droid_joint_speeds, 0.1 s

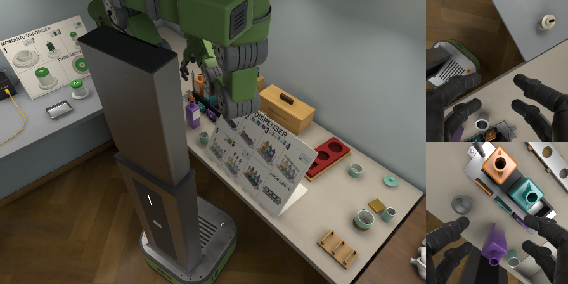R joints -54 -4 67 46 128 136 -118, 354 171 212, 1 1 -100, 50 -87 0, 66, tips 18 -41 147, 18 41 147, -18 41 146, -18 -41 146. L joints 72 -46 83 79 111 159 -99, 175 483 243, 0 0 -100, 75 67 0, 39, tips 18 28 147, 18 -28 147, -18 -28 147, -18 27 147. Torso joints 833. Base. Camera -528 -538 1039, 54 38 -75, 57 -82 -1

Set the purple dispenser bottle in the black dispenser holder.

[-0.24, -0.82, 0.18, 0.84, -0.24, 0.36, 1.34, 0.48, 0.000, 0.000, 0.000, 0.000, 0.000, 0.000, 0.000, 0.000, 0.000, 0.000, 0.000, 0.000, 0.00, 0.01, 0.00, 0.00, 0.00, 0.00, 0.00, 0.68, 0.000, 0.000, 0.000, 0.000, 0.000, 0.000, 0.000, 0.000, 0.000, 0.000, 0.000, 0.000, 0.000, 0.000, 0.000, 0.00]
